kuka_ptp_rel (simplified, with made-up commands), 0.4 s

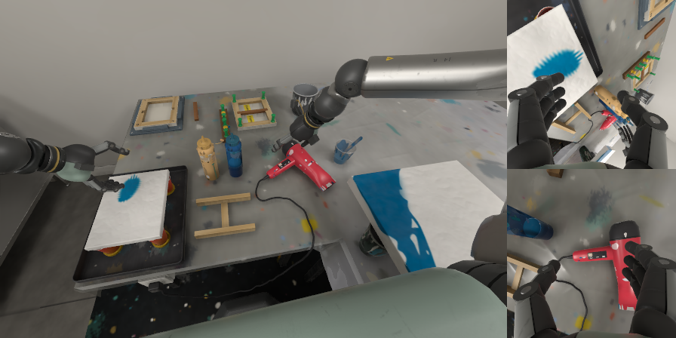R joints 115 51 -125 107 -48 0 -144, 607 -239 161, 37 21 -91, 34 -94 -8, 99, tips 0 -59 145, 23 58 147, 0 58 147, -23 57 147. L joints 100 76 -101 112 -52 4 -85, 573 306 193, 44 -39 -81, 69 -43 58, 81, tips 0 50 145, 23 -49 147, 0 -49 146, -23 -48 147. Torso joints 665. Base. Camera 128 -15 647, 62 -12 -77, -19 -98 0

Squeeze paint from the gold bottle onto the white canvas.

R: PTP_REL {A1 -0.79, A2 -15.48, A3 -7.35, A4 -32.25, A5 -8.11, A6 29.38, A7 -14.99}
R: GRIP(100.6)
R: SET_ring({ring_x 0.0, ring_y 1.0, ring_z 0.1})
L: PTP_REL {A1 -8.40, A2 -1.26, A3 1.50, A4 8.77, A5 15.43, A6 -11.16, A7 29.48}
L: GRIP(81.4)
SET_torso({t1 -1.4})
